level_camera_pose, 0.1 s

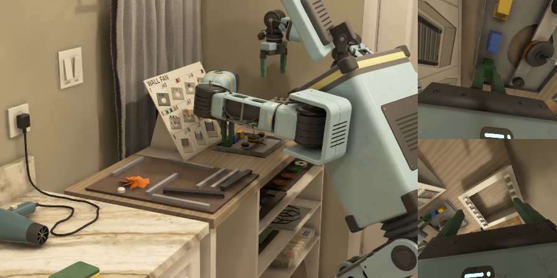R 256 492 2604, 0 100 0, 69 0 72, 110. L 68 676 2281, 1 100 0, 89 0 -46, 15. Base. Camera 706, 0 28 96, 100 0 0
R564623901500600500569500572110 L517669820501600500589500454015 B500500500

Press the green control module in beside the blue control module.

L517669820501600500589499454025
